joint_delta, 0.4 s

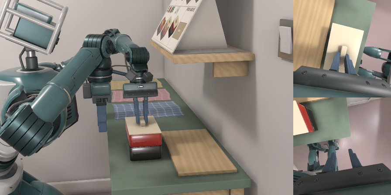R joints 168 81 -123 131 -50 116 56, 235 -322 965, 0 0 -100, 0 -100 0, 40. L joints 121 5 -99 92 -57 68 -11, 373 -116 905, -1 -27 -96, -100 4 -1, 15. Torso joints 198. Base. Camera 193 -1305 1281, 16 96 -24, 99 -17 -2

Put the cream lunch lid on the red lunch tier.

L502498502496503507498494 B500500500
